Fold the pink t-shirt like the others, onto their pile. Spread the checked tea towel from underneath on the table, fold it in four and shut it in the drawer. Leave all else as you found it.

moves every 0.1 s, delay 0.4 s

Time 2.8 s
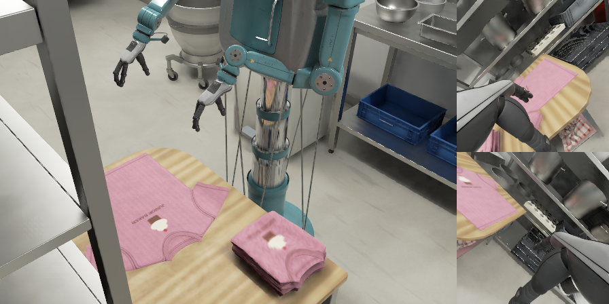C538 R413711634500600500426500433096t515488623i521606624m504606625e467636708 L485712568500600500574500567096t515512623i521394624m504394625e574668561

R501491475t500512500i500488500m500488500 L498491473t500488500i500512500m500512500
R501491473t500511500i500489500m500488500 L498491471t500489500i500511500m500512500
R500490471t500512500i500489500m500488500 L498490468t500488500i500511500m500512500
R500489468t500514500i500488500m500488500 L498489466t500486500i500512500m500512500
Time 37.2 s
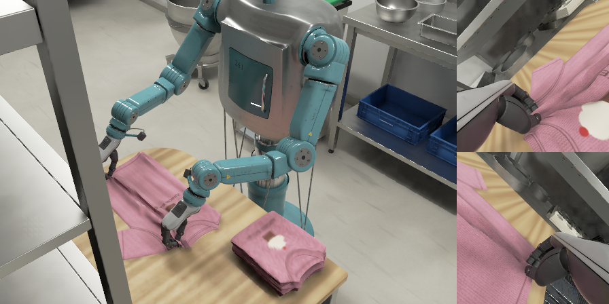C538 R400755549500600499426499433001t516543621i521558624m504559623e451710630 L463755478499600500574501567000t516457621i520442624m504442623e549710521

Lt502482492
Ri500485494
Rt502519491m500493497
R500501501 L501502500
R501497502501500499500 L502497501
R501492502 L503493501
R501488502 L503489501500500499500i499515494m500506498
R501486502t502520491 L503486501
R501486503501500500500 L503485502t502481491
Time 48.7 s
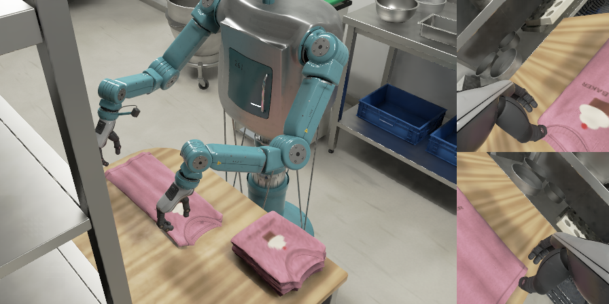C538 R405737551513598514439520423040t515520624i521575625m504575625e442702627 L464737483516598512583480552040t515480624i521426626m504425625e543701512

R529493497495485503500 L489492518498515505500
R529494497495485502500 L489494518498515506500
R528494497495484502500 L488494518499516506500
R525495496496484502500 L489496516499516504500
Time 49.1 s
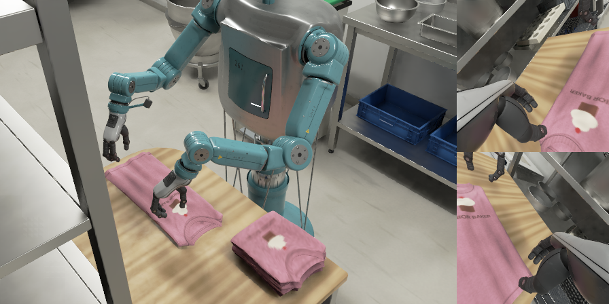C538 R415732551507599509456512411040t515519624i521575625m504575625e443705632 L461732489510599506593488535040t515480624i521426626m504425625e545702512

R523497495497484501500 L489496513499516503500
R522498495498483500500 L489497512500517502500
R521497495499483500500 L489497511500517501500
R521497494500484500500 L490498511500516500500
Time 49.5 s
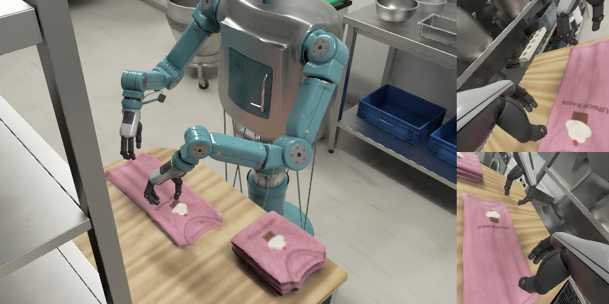C538 R427729549501600503478503403040t515519624i521575625m504575625e445708636 L456729496503600501599497513040t515480624i521426626m504425625e544702513

R521497493500484500500 L490497511500516500500
R520498493500484499500 L490498511501516500500
R520498493500484499500 L490498510501516500500
R519498493500484500500 L490498509500515500500
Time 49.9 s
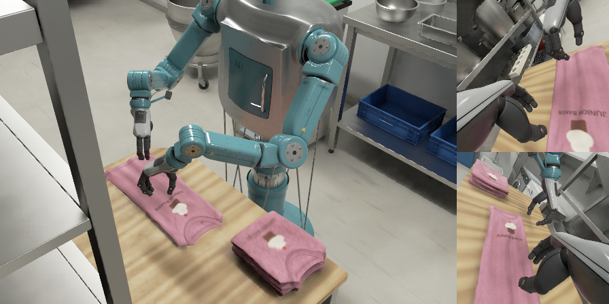C538 R436728547500600500502500400040t515519624i521575625m504575625e445708636 L451728502500600500599500488040t515480624i521426626m504425625e541700512

R519499493500485500500 L491498509500515501500
R518499493500486500500 L492499509500514500500
R517499493500486500500 L491499508500514500500
R516498493500487500500 L491499507500513500500
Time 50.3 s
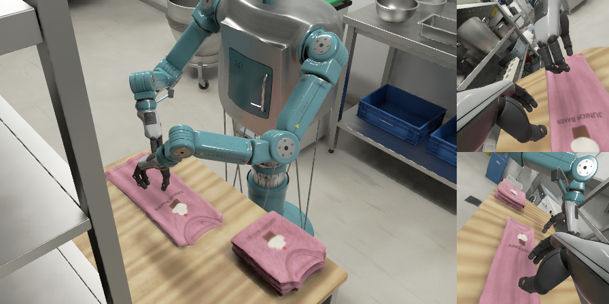C538 R445727544500600500526500403040t515519624i521575625m504575625e445706632 L446727506500600500594500465040t515480624i521426626m504425625e535696512

R515500494500488500500 L492499507500512500500
R514499494500489500500 L493499507500511500500
R513499494500489500500e497493490 L493499506500511500500
R512500494500490500500e495491491 L494500505500510500500
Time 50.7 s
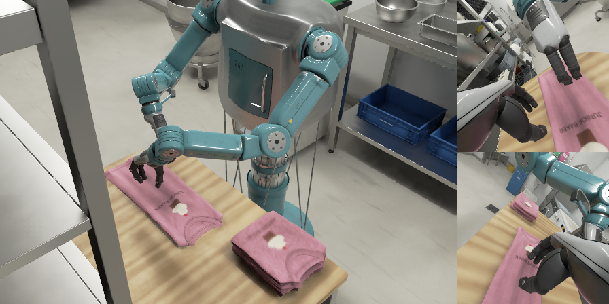C538 R453726541500600500546500411040t515519624i521575625m504575625e445705627 L443727510500600500584500446040t515480624i521426626m504425625e528691513

R510500495500492499500e496492492 L495500504500508500500
R507500497500495499500e498495495 L497500503500505500500
L499500501
R500500500
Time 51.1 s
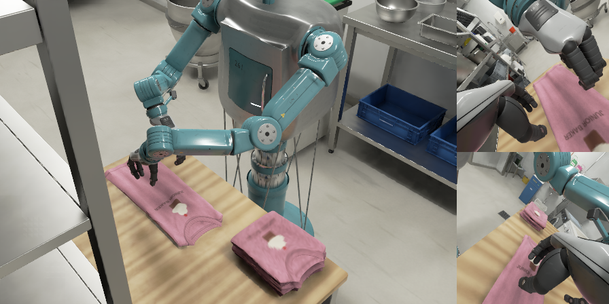C538 R459726538500600500561500421040t515519624i521575625m504575625e445703622 L439726513500600500573500432040t515480624i521426626m504425625e522685514

hold
hold
R500503500 L500503500
R500509500e497508500 L500510500e499512500
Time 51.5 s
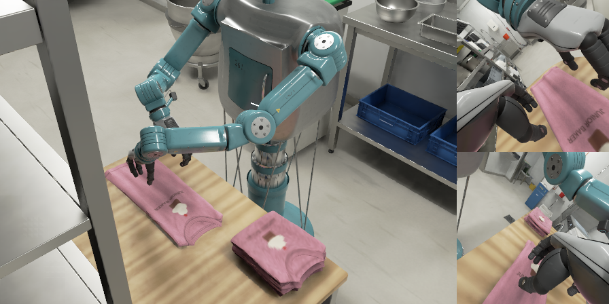C538 R462726537500600500567500426040t515519624i521575625m504575625e443700620 L438726514500600500567500426040t515480624i521426626m504425625e518682516

R500518500e494516500 L500519500e499524500
R499525499e493522500 L499526499e499531500
R499526499e494523500 L499526499e499531500
R500524500e494522500 L500523501e499530499
R500521501e494521499 L500521501e500528498
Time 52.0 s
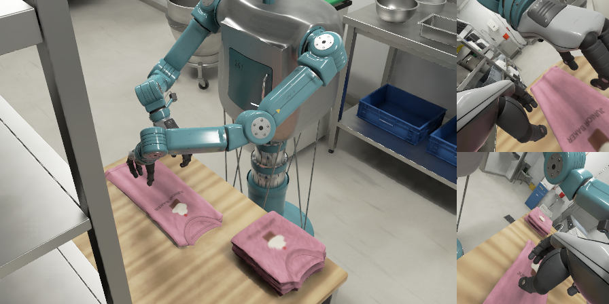C538 R462728537500600500567500426040t515519624i521575625m504575625e443701620 L438728514500600500567500426040t515480624i521426626m504425625e518684516

R500519500e494521499 L500519500e500527497
R500515500e493520498 L500515499e500527496
R500508500e492514497 L500508500e500522496
Re494505498 L501502500
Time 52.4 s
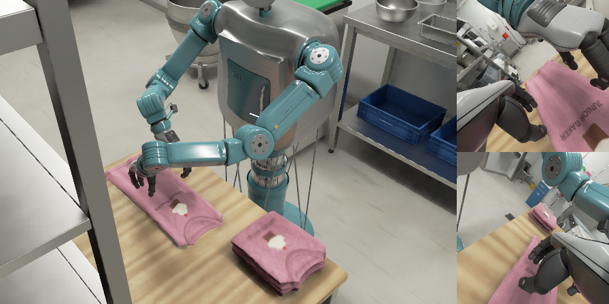C538 R462739537500600500567500426040t515519624i521575625m504575625e440711620 L438739514500600500567500426040t515480624i521426626m504425625e518697516

hold
hold
L500501500
R500501500
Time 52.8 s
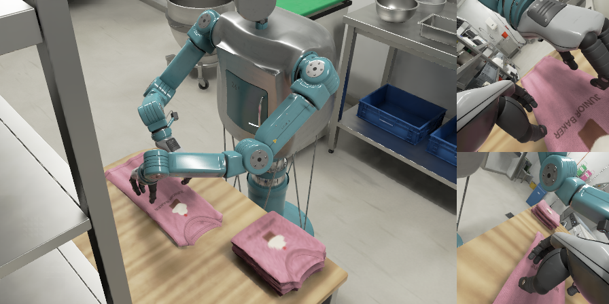C538 R462745537500600500567500426040t515519624i521575625m504575625e437719620 L438745514500600500568500426040t515480624i521426626m504425625e518708514

R500501500t500497500i500502500m500502500 L499501501t500503500i500497500m500498500
R499503501 L499504503
R497507501 L498507504i500498500m500498500
R495509502 L496509505
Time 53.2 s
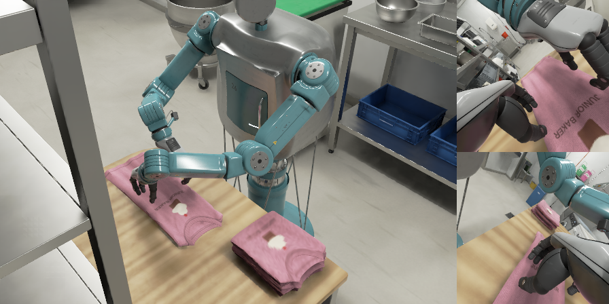C538 R462745537500600500567500426040t515519624i521575625m504575625e437719620 L438745514500600500567500426040t515480624i521426626m504425625e518708514

R495509502 L496509505
R495509502 L496508505
R496508501 L497507504499501500500
R498504501500499501500 L498504502
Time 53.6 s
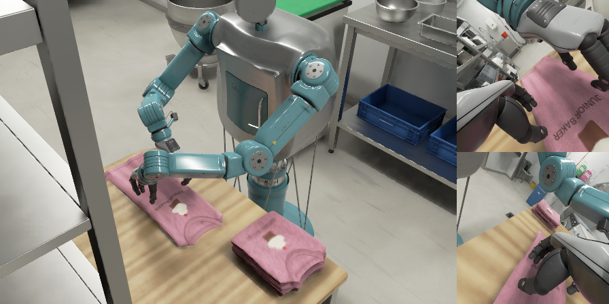C538 R461746537500600500567500425044t515517624i521576625m504576625e437719620 L438746515500600500567500426044t515483624i521423626m504424625e518709515

L500502500500500500500
L500500500
hold
hold
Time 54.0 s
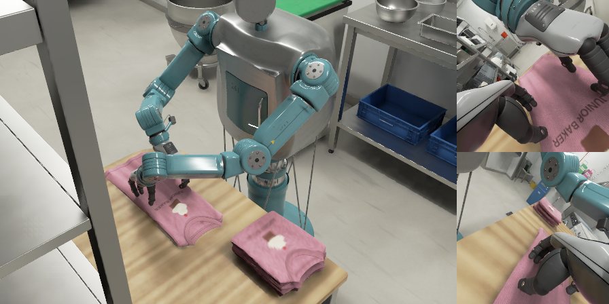C538 R459750538500600500567500426045t515517624i521576625m504577625e437720622 L436750517500600500567500426045t515483624i521423626m504423625e517709516

R500501500 L500501500
R500503499 L500503500
R500505500 L500505500
R500505500 L500505500
R499505500 L500504500
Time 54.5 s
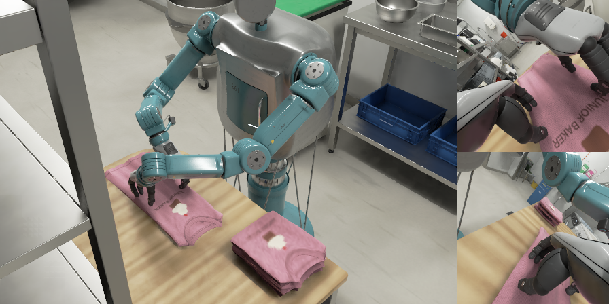C538 R459750538500600500567500426045t515517624i521576625m504577625e437720622 L436750517500600500567500426045t515483624i521423626m504423625e517709516

R499505500500501499500 L500504500
R500505500 L500505500
R500504500 L500505500
R500504500 L500504500
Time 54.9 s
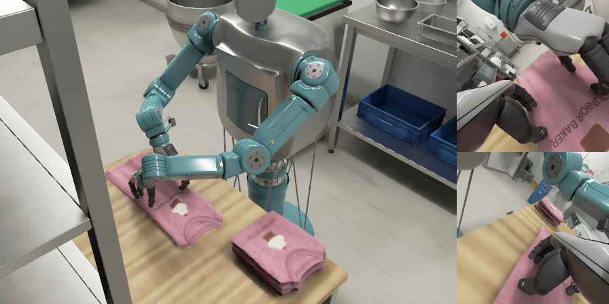C538 R459752538500600500567500426045t515517624i521576625m504577625e437721622 L436752517500600500567500426045t515483624i521423626m504423625e517709517

R500505500 L500505499
R500506500 L501506499
R500500500 L500500500t501500500
Rt501501500i500501500m500501500
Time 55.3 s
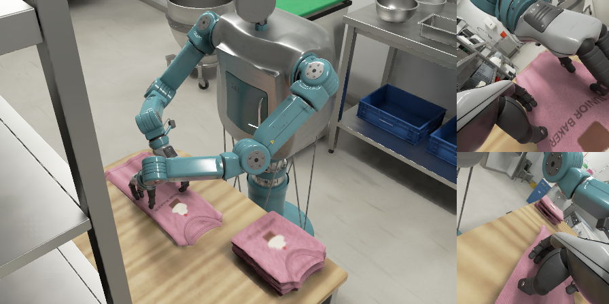C538 R459754538500600500567500425045t515517624i521576625m504577625e438721623 L436754517500600500567500426045t515483624i521423626m504423625e517709517

L500501499500500500500
Li500499500
Lm499499501
L500501500
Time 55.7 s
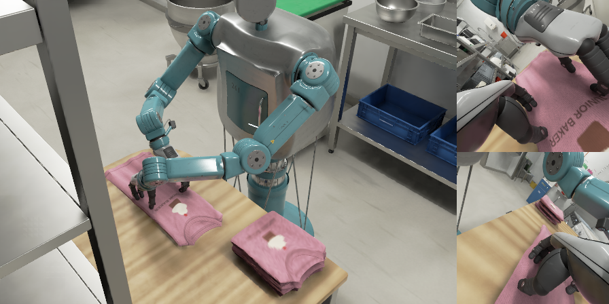C538 R459754538500600500567500425045t515516624i521576625m504576625e438721623 L436754517500600500567500426045t515483624i521424625m504424625e517709517

R500501500m499501501 Lt500500501
R500502500 L500502500
R500503500 L500503500m500499500
R500503500 L500504500
R500504500
Rm500501500
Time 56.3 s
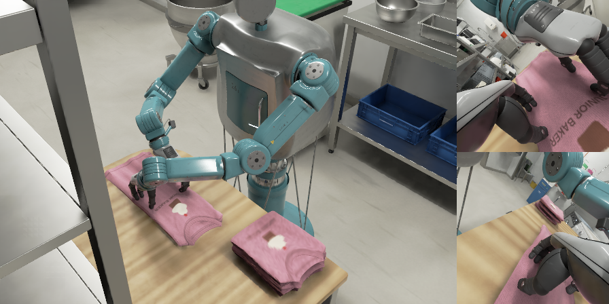C538 R459754538500600500567500426046t515517624i521577625m504577625e438721623 L436754517500600500567500426045t515483625i521423625m504423626e517710517

Rt500501500m501500500 Lt500498499m501500500
Rt501508499i500496499m501497499 Lt500493499i500503500m500502500
Rt501514498i500491499m500495499 L500505499t501489498i500506499m500503499
Rt501519497i500489498m500494499 Lt501486498i500509499m500505499
Rt502521495i499487498m500493499 L501504499t501483497i500511498m500506499
Rt501516496i499489498m500493499 Lt501484496i500511498m500506499
R499503500t501507499i500494500m500495500 Lt501490498m500505500
